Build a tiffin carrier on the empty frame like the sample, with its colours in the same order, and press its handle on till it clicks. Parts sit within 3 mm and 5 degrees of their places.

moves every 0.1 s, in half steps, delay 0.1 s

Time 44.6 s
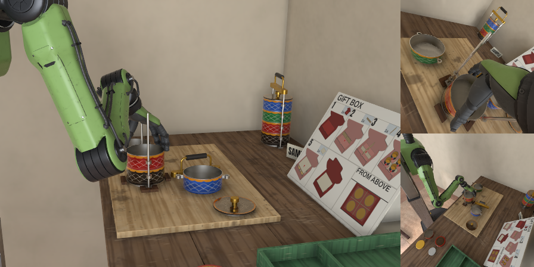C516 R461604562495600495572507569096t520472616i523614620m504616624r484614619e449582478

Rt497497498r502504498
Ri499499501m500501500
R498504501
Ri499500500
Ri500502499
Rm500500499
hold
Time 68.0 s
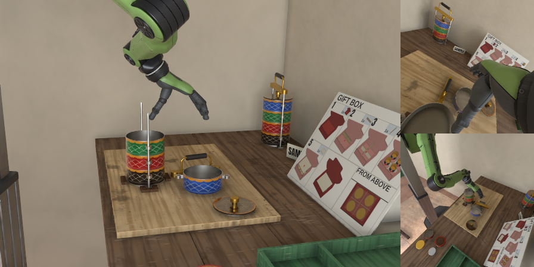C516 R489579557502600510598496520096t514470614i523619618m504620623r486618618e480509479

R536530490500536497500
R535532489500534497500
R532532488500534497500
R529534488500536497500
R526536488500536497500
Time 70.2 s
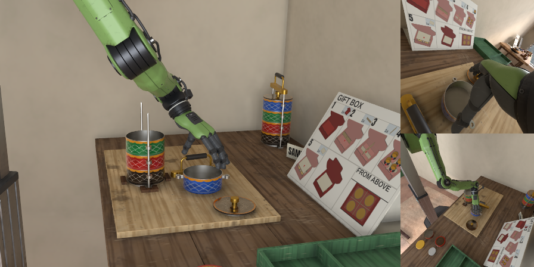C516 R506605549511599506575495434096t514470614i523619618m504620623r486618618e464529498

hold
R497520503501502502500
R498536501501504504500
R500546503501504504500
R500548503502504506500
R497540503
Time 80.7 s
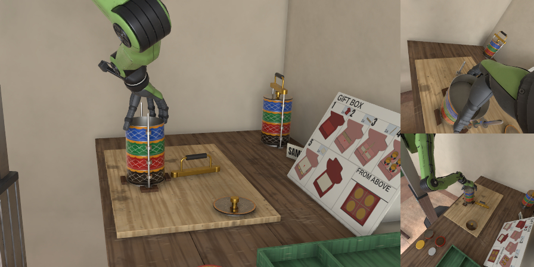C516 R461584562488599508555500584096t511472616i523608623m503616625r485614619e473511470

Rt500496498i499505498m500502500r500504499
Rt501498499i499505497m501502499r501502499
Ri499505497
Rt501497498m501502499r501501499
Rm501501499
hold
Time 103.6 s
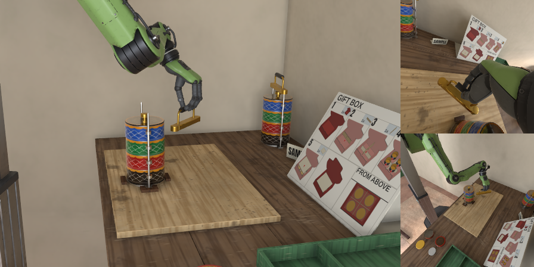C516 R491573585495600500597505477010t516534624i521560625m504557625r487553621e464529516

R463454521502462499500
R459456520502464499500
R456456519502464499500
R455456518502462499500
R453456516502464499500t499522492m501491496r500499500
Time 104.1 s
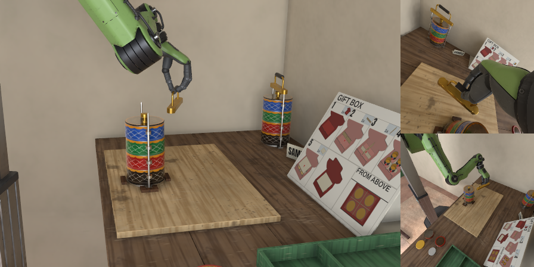C516 R481560590496600500599504513010t516534624i521560625m504557625r487553621e465529514

R454458513502466499500
R459464511502470499500
R470476508502478499500
R481486506502488499500
hold
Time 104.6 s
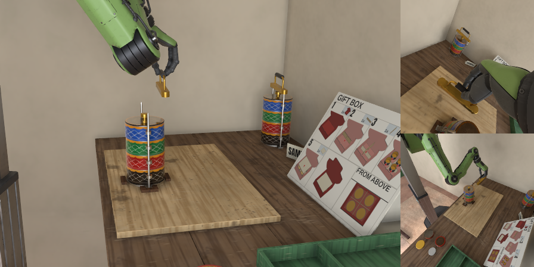C516 R472550593499600500592501538010t515534624i521560625m504557626r487554622e464530515

hold
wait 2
R496502501
hold
R496502501
R496502501500498500500
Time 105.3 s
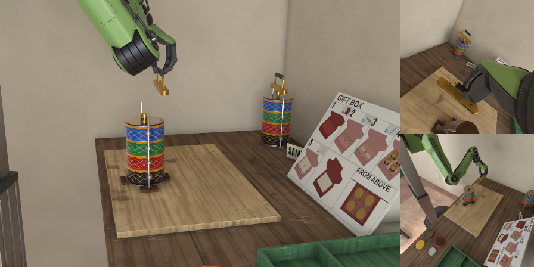C516 R471550593499600500592501539010t515534624i521560625m504557626r487554622e463530515

hold
R496502501500500500500
B500500499
Rm500490495 B498500492
R498502501 B494500479
R500502497 B490500464
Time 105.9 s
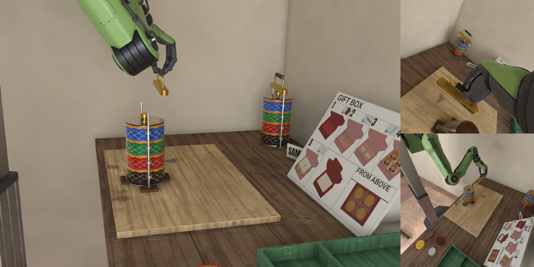C516 R472550591499600500593501538010t515534624i521560625m504557626r487554622e464530511

B486501451
B483501441
B481501435
B481501431
R496502501 B480501427
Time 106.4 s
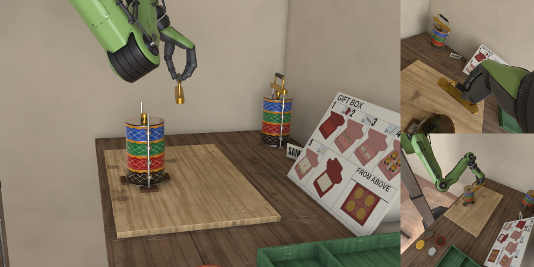C516 R490550559499600501598501518010t515534624i521560625m504557626r487554622e465530481

B480501429
B482501435
R498500501 B485501444
B488501455
B491500468
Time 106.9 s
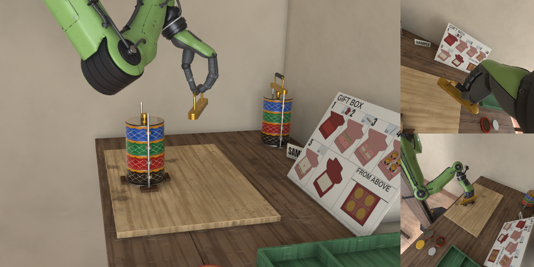C516 R502550519499600501600501494010t515534624i521560625m504557626r487554622e459530452

R498502507 B495500483
R498502507 B498500498
B497500514
B494500530
B492500544
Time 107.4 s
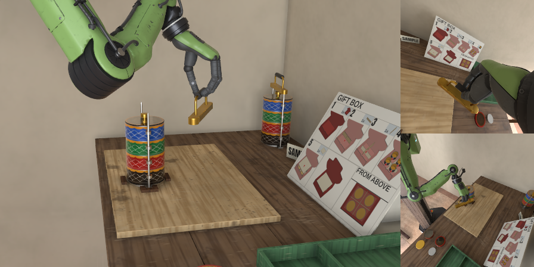C516 R501550516499600501600501492010t515534624i521560625m504557626r487554622e458530451

R496500501 B490500556
R495500504 B488499565
Rt499521492m501489494 B486499571
B486499572
B486499571
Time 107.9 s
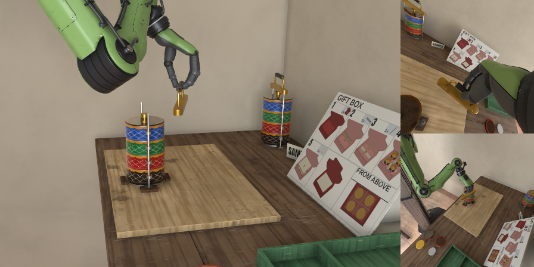C516 R485550539498600501599501515010t515534624i521560625m504557625r487554622e457530467

B487499567
B489500558
B491500547
R498504501 B493500534
B496500518
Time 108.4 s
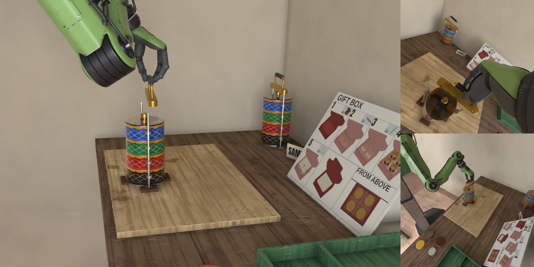C516 R465550557498600500593501536010t515534624i521560625m504557625r487554622e454530480

hold
R500502500
hold
hold
R496502501
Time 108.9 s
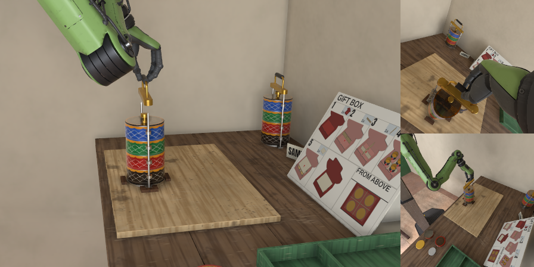C516 R463550558499600500593501537010t515534624i521560625m504557625r487554622e454530481

hold
hold
hold
R495504510497498503500
R493508516494496502500
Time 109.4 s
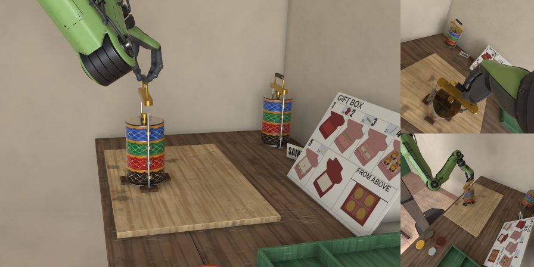C516 R463550559498600500593502538010t515534624i521560625m504557625r487554622e454530481

R493514514495498504500
R497518505
R497514500
R499508498
R497504500
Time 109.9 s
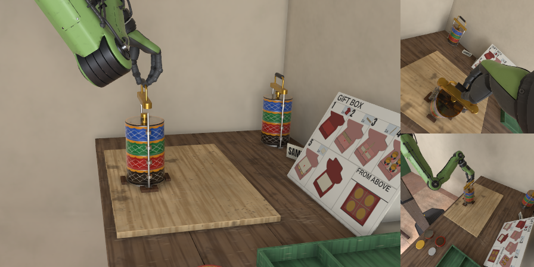C516 R463553560496600497592504539010t515534624i521560625m504557625r487554622e452531483

hold
hold
hold
R498506501
R498510501498500501500
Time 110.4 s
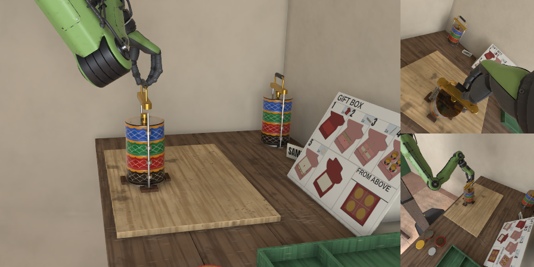C516 R463553560496600498592504539010t515534624i521560625m504557625r487554622e452531482

R497512503
R497512503
R498514501
R497514500
R497514500500500500500
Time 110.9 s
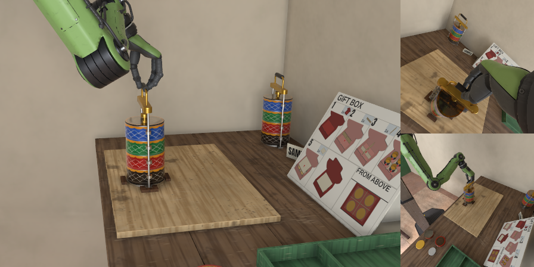C516 R463556560495600497592506539010t515534624i521560625m504557625r487554622e451532482

R497512503
R496512501498500501500
R496514501
R496512501501500502500
hold
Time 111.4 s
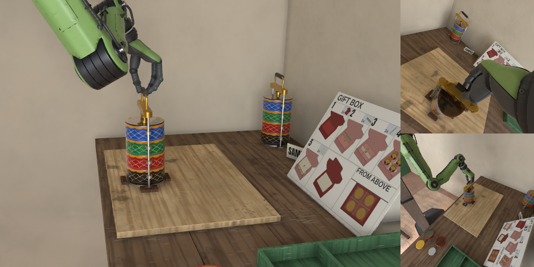C516 R463559560494600497592507539010t515533624i521559625m504557625r487554622e450532481

hold
hold
Rt501533485i499483493m501486492r501498499
R496506501t503541478i498478490m501483490r501497499
R497508500t503542477i498477489r501496498
R497512503t503543477i495477489m501482490r501495498
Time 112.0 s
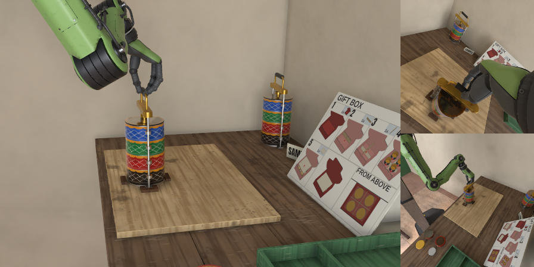C516 R463559560494600497592506539009t516533625i527558625m501555624r488553621e450532481

R497520503t503544476i493477489m504485492
R497524500498500501500
R497530500t506544475m503488495r500495498
R500534500
hold
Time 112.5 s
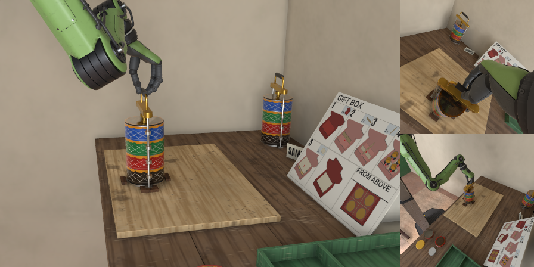C516 R463559560494600498592506539009t515534624i521559625m505556624r487553621e450532481

R500532500
R500532500497502503500
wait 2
R499524498
R499516498498502501500
R499510498
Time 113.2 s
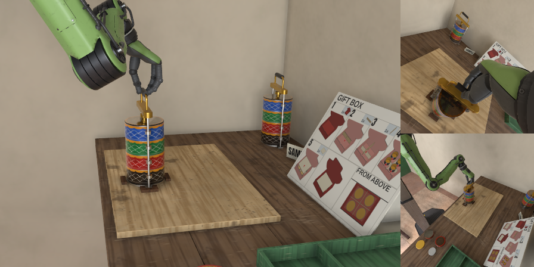C516 R463559560494600497592506539009t515534624i521559625m505557625r487553621e450532481

R497504500
R497502500
R497500500500500500500
hold
hold
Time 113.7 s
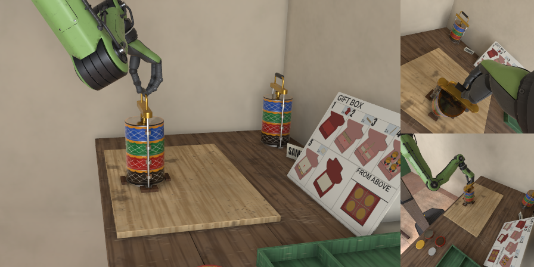C516 R463559560494600497592506539008t516535624i521559625m505557625r487553621e451532481

R497502503t504533484i499481492m500489495r501496498
Rt501512496i499493498m500496498r500499499
Rt500499500i499501500m500501500r500501500
Rt500498500i499502500m500502500r500503500
R498492501499500498500t500497500i500503500m500503500r500504500
R500476500500500497500t500497500i500504500m500504500r500505500
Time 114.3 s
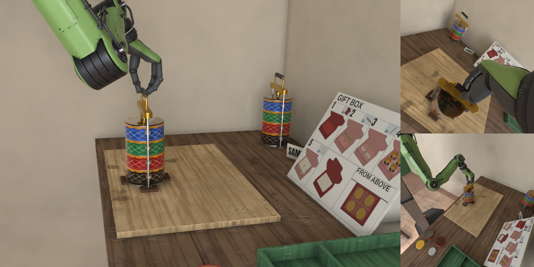C516 R463558560494600497592506539013t516532624i521561625m504559626r487555621e451532481

R500454500500502494500t499489500i500512500m500512500r500512500
R502438496499502493500t499482500i500519500m500519500r500522501
R513434484501498486500t500480500i500520500m500520500r500520501
R522440471502494480500t500487500i500511500m500514500r500514500
R521454469503494482500r500509500
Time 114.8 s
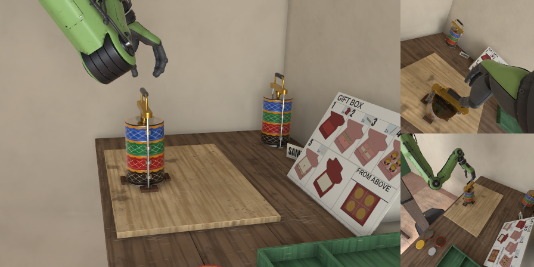C516 R465544558503600498592498540054t515513625i521583626m504580626r487578622e458527482

R513470478502496487500
R505488490499498493500
hold
hold
hold
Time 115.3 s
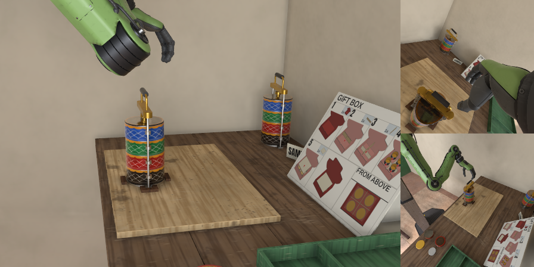C516 R468538554511599498590490542060t515509624i521584626m504584625r487584622e462524480

hold
hold
hold
R497502503
hold
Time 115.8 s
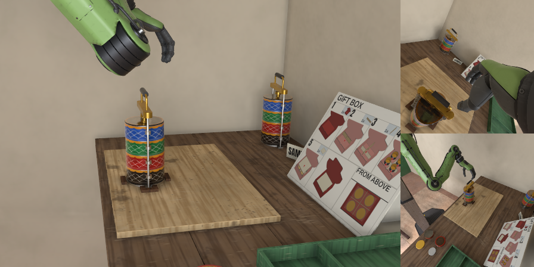C516 R468538554511599498590490542060t515509624i521584626m504584625r487584622e462524480

hold
hold
hold
hold
hold
